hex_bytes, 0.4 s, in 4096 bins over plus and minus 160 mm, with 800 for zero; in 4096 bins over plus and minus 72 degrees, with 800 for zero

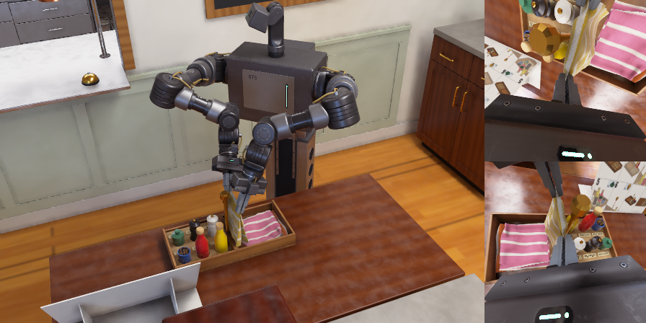R -97 1089 1377, -2 62 -78, -86 -41 -30, 3. L -56 1080 1269, -34 91 -24, 87 40 30, 3. Base. Camera 1272, -3 57 82, 100 4 0

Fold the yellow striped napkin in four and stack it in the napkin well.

7DE8208197F48017F2F558117E28338168077FAF73800800800
